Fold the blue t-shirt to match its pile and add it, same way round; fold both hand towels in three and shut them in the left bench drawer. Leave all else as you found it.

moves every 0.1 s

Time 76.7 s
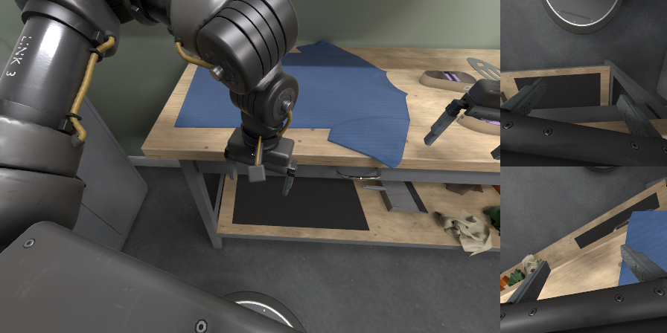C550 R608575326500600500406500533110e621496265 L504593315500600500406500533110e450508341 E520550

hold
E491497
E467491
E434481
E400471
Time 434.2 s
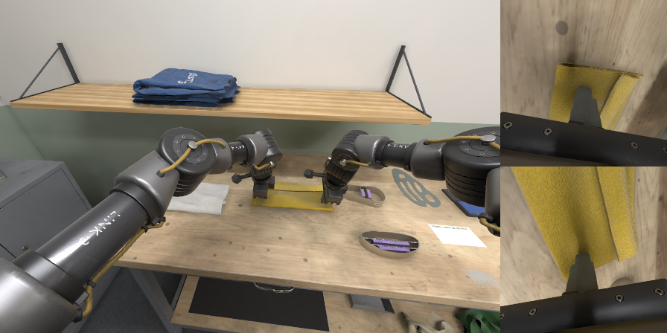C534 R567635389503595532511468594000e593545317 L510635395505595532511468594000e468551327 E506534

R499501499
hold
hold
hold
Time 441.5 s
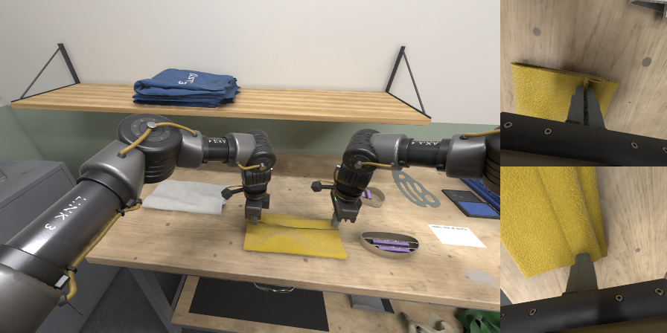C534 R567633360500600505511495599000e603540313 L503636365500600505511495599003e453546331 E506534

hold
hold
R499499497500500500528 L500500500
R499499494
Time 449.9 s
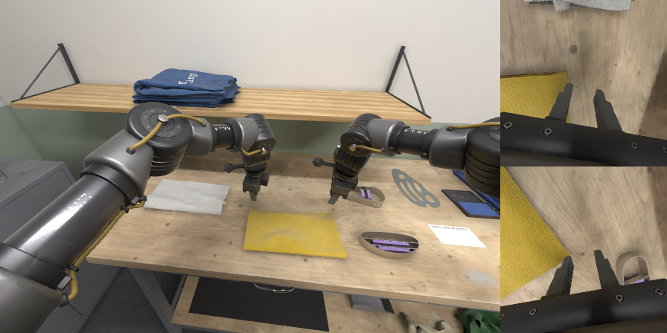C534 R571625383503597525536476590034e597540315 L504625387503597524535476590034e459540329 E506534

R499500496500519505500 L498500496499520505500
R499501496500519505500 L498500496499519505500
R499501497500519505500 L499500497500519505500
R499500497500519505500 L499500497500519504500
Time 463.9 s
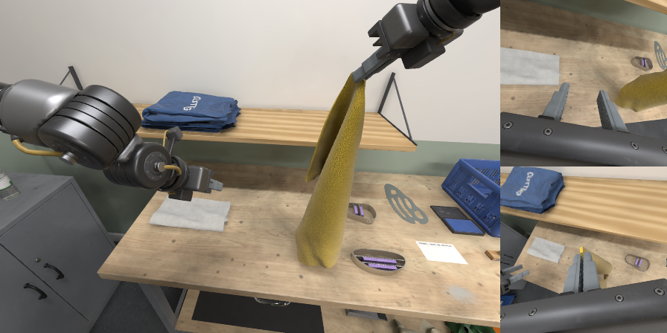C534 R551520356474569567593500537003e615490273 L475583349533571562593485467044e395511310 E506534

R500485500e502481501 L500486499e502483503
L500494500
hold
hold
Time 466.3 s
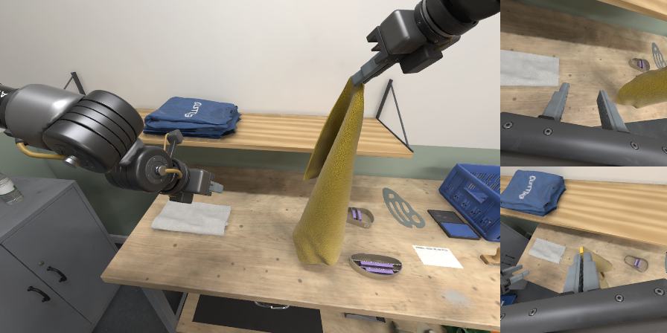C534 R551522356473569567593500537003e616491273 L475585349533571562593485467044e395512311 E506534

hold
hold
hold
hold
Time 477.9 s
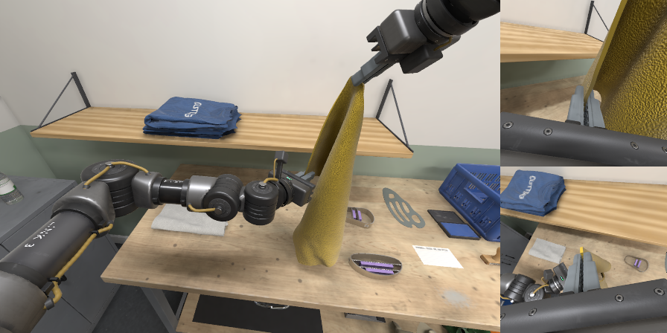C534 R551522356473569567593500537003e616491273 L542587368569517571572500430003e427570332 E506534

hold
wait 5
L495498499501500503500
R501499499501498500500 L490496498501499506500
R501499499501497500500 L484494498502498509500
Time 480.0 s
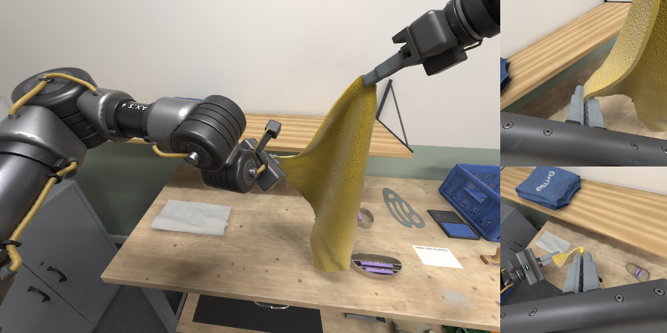C534 R554521352460566564584498554003e625497270 L515571361544543579561549438003e429527328 E506534

R503499493502495500500 L481482493500502514500e495453480
R504499492501495499500 L483481492500502513500e494457479
R503498492501494499500 L483480492500502513500e494458476
R503498492501494500500 L484479492500502514500e496459475
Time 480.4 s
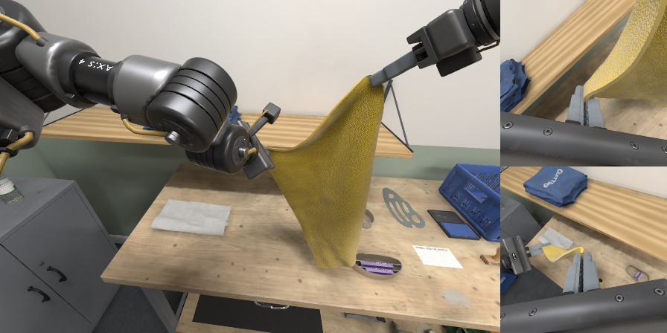C534 R556520349456565562579496561003e629499268 L508563358538551577549560437003e427508319 E506534

R503499492501495500500 L485479492500502514500e497462473
R504499492501495500500 L488479491500502513500e499464472
R504499492501494499500 L490479491499502513500e501467472
R503499492501494499500 L492478491499503512500e500473476
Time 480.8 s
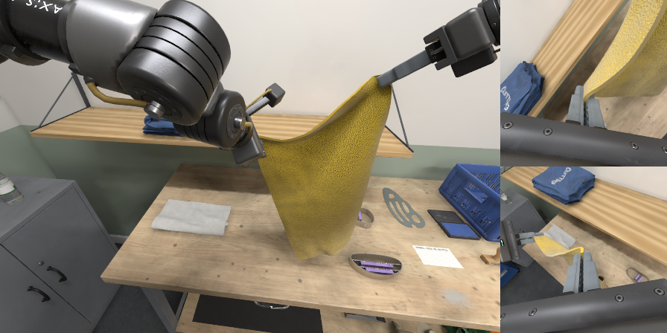C534 R557520346452565559575494566003e632501265 L503554355529558576535568435003e426493308 E506534

R503499492501494500500 L494479491498503511500
R503499493501493500500 L494478491498503509500
R503499494501493500500 L494477492498503509500
R503499494501494500500 L495476492498503509500e497482479
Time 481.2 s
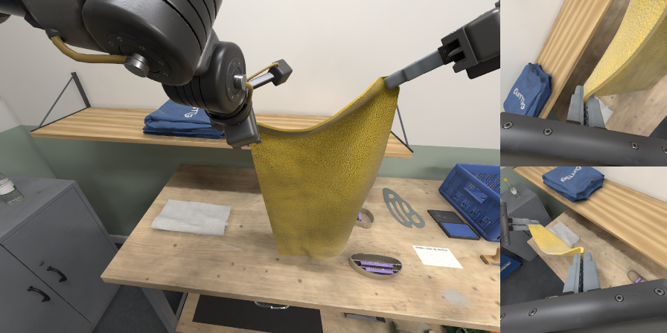C534 R559520343447564556568493573003e635503264 L501545351525564573522569432003e425486301 E506534

R504499492501493499500 L495476491497503508500e499479473
R504498491502493499500 L496476490497504508500e500481475
R504498490501493500500 L496476489498504509500
R503499490501493500500 L497477489498504509500
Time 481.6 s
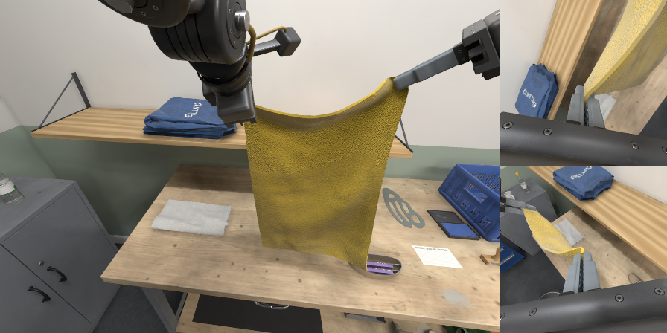C534 R560519340442563551561492579003e638506262 L499535347520569569510569428003e425479291 E506534

R503499490501493499500 L497478489497503508500
R503499489502492499500 L497478487496503508500
R503499486502491499500 L497478484496503507500
R503499482502491499500 L498479482497503506500
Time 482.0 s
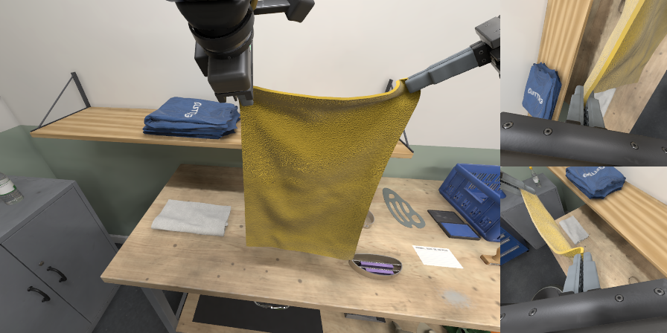C534 R562519334437562546551489585003e640508259 L498526341516575565500566424003e427474284 E506534

R502498479502491500500 L498482480496503506500
R499499478502493500500 L497489479495503505500
R498499477501494500500 L497495478494502504500e501492482
R497500476500496499500 L496499477493500502500e500491479
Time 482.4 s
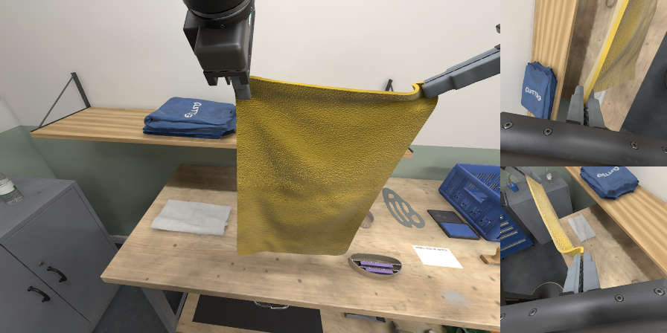C534 R562519325433561542543486589003e644511255 L497522332513580559493560420003e428471277 E506534

R496500475500497500500 L496499476493500502500e499493482
R496500478500498500500 L496500478494500502500e498496490
R498500483 L498500483495500501500e499498494
R499500491 L499501492
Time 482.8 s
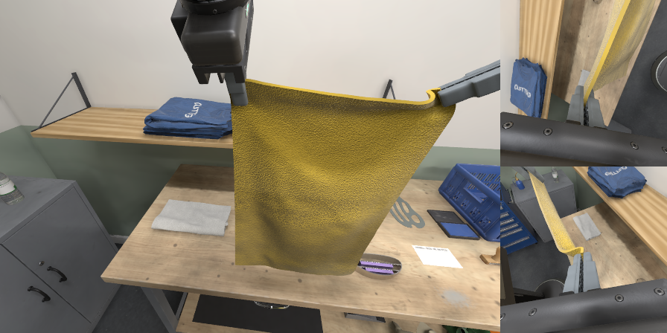C534 R561519317432562540541486590003e646513251 L496522324512584552493553416003e428469272 E506534

hold
hold
hold
hold
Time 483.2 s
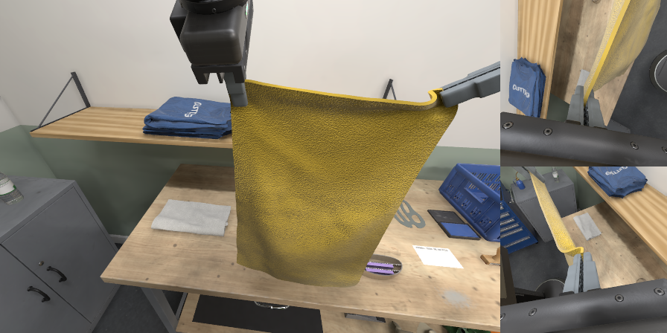C534 R561519317432562540541487590003e646513250 L496522324512585552493553416003e428469272 E506534

L500499498
R500499498
L500499498
hold
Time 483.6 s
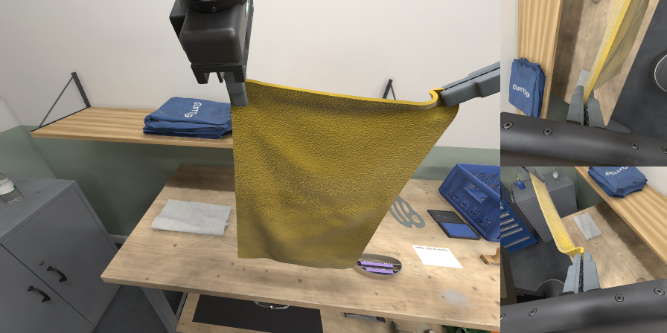C534 R561519317432562540541486590003e646513251 L496522324512585552493553416003e428468272 E506534

hold
hold
hold
R500501499 L500501500
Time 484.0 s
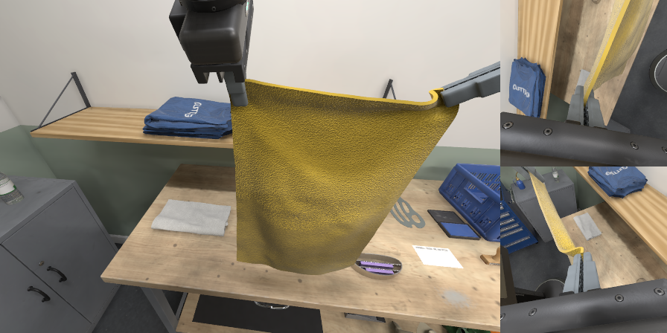C534 R561519317432562540541486590003e646513251 L496522324512585552493553416003e428468271 E506534

R500506500e500505498 L500506500e500507500
R500514500e499513498 L500514500e500515500
R499522500e500521499 L500522500e500522501
R499527500e502525500 L500527500e499523503
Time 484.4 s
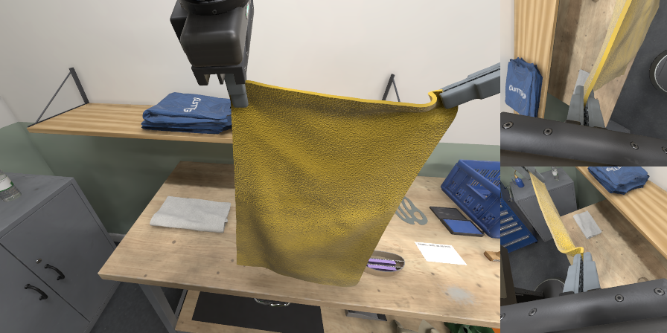C534 R561519317432562540541486590003e646511250 L496522324512585552493553416003e428467272 E506534

R500527500e502525500 L500527500e499522503
R500522500e501522500 L500522500e499521501
R500519500e499520500 L499520499e500521499
R499520499e499521500 L499521499e500522499
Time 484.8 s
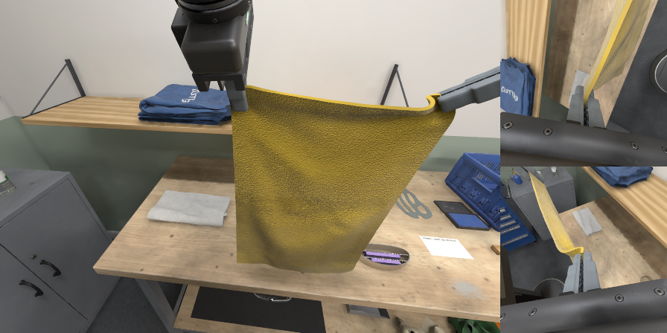C534 R561520317432562540541486590003e647512250 L496523324511585552493553416003e427468272 E506534

R499521499e500522500 L499521500e500522499
R500521500e500522500 L500520500e500522500
R500517501e499519500 L500516500e501520498
R500510500e498512500 L500510500e501515497
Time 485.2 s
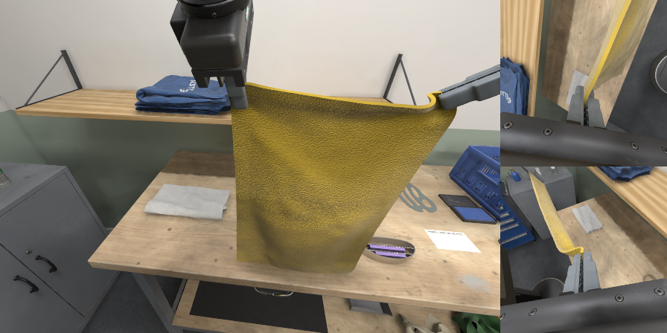C534 R561519317432562540541487590003e646512250 L496522324512585552493553416003e427468272 E506534

hold
hold
hold
hold
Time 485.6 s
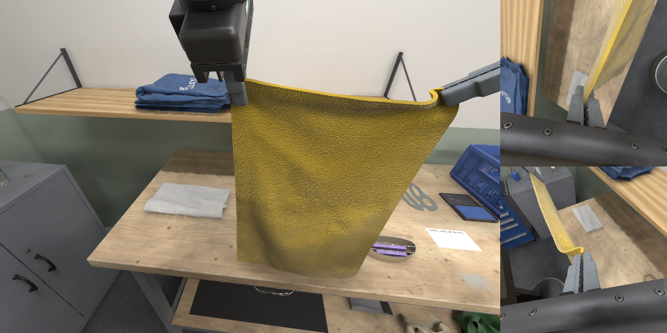C534 R561518317432562540541486590003e646512250 L496521324512584552493553416003e428468272 E506534

hold
hold
hold
hold
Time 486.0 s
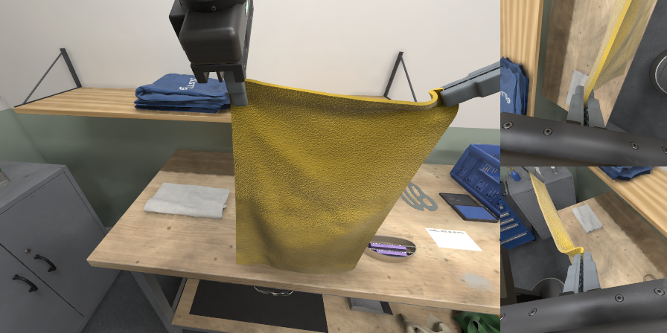C534 R561519317432562540541486590003e646512250 L496521324512585552493553416003e428468272 E506534

hold
hold
hold
hold
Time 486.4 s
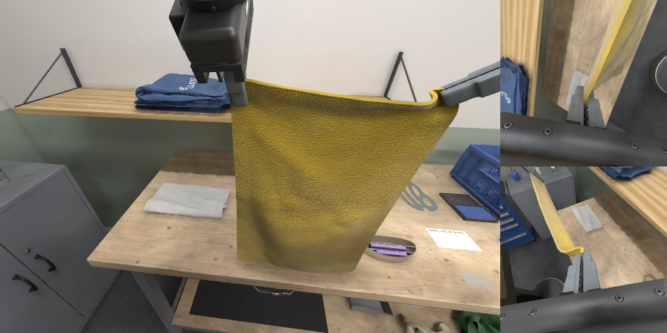C534 R561519317432562540541486590003e646512250 L496522324512585552493553416003e428468272 E506534

hold
hold
hold
hold
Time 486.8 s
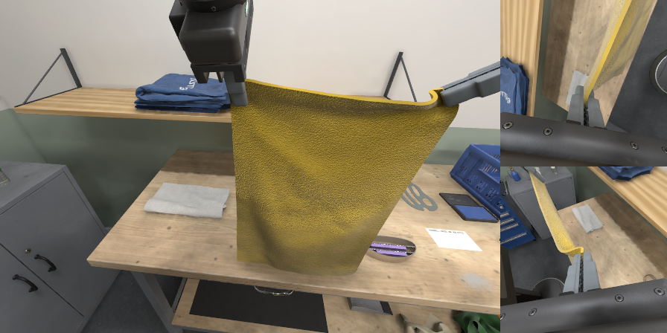C534 R561519317432562540541486590003e646512250 L496521324512585552493553416003e428468272 E506534

hold
hold
hold
hold
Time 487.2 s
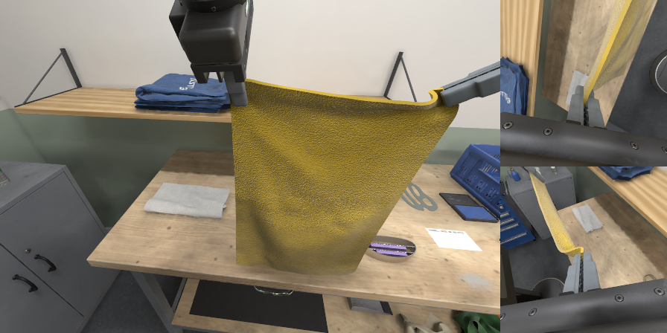C534 R561519317432562540541486590003e646512250 L496522324512585552493553416003e428468272 E506534

hold
hold
hold
hold
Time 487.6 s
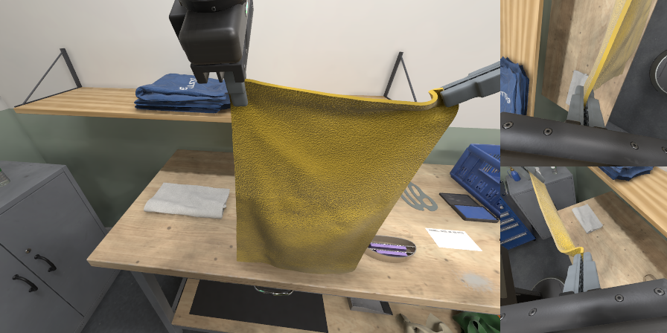C534 R561519317432562540541486590003e646512250 L496522324512585552493553416003e428468272 E506534

hold
hold
hold
R500500497500499500500 L500500497499500500500
R500500495 L499500495498500501500
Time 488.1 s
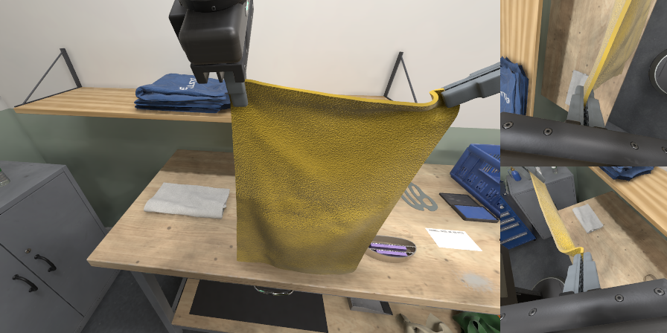C534 R561519316432562540540487590003e646512250 L496522323511585551493552415003e428468271 E506534

R499500492 L499500492498500501500
R499500490500499500500 L499500490497500501500
R499499488500498500500 L499500488496501501500
R498500488 L498500489496501501500
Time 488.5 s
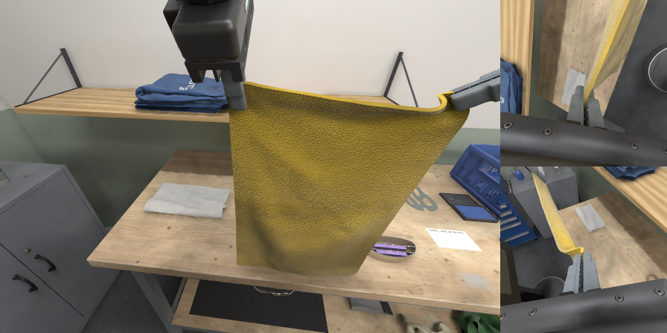C534 R560519312431561539539486591003e647513248 L496522319511587548491549413003e428468271 E506534

R498501489500498500500 L498501490497500501500
R499501490500498500500 L498501490497500501500
R499501490500498500500 L499501489496500501500
R499502489500498500500 L499502489496500501500
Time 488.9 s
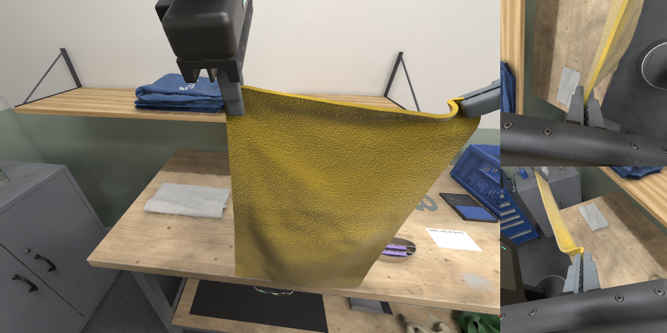C534 R560519308430561537537486592003e648515246 L495522315509590544491544411003e428468269 E506534

R498503489500497500500 L498504489497500501500
R498505490 L498505489497500500500
R499507492500498500500 L498506492497500500500
R499507495 L499507495
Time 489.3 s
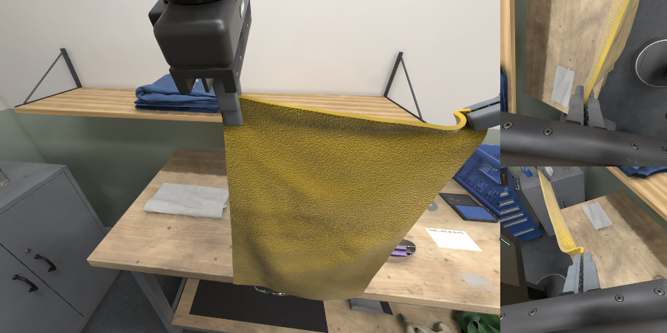C534 R560521304429561535534486593003e650517245 L495524311509591540491541409003e427468270 E506534

R499507497 L500507497498500501500
R500508498 L500508498
R500508499500499500500 L500509499
R500509499 L499509499
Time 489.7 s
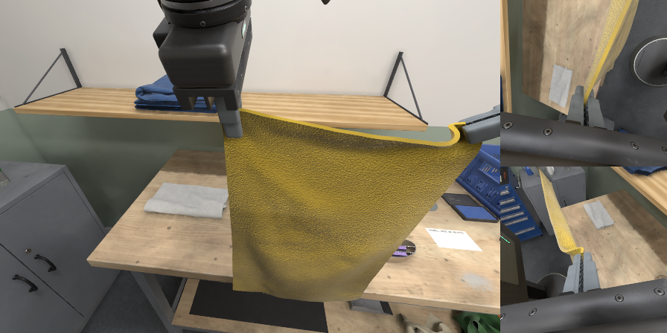C534 R559525303429561535534486593003e651520244 L495528310508592539490540409003e426469272 E506534

R500510500 L499509500
R499511500 L499510500
R500511499 L500512499
R500511499 L500512499
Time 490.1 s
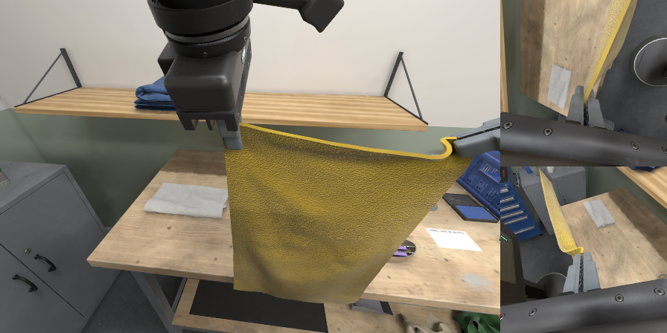C534 R560529303429561535534486593003e652522244 L495533310508592539490540409003e426470274 E506534

R500510499 L500510500
R500508500 L500507500
L500504500
hold
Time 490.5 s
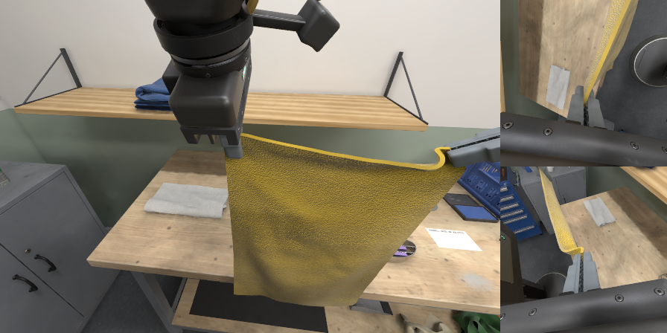C534 R559532303429561535534486593003e653524244 L495535310508592539490540409003e426470276 E506534

hold
hold
hold
L499500501
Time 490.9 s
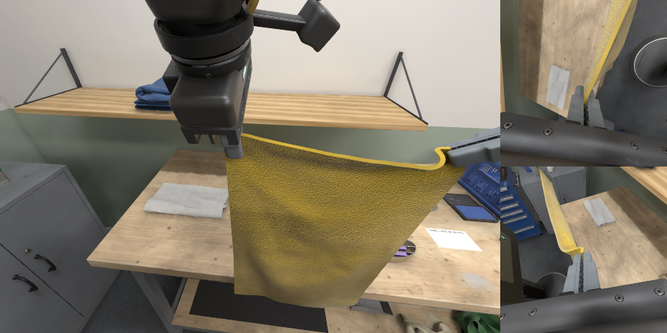C534 R560532303429561535534486593003e653524244 L495535310508592539490540409003e426471276 E506534

R500500501 L499501501
hold
hold
hold
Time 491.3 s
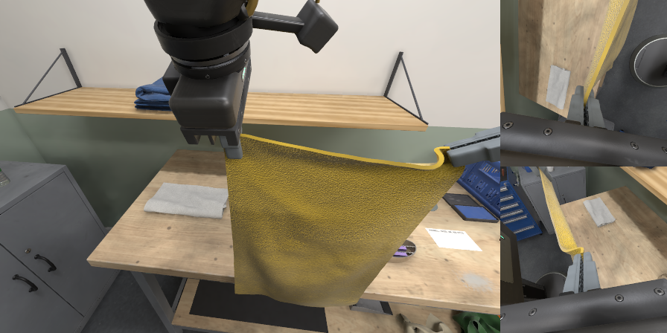C534 R560532303429561535534486593003e653524244 L495535310508592539490540409003e426471276 E506534

hold
hold
hold
hold
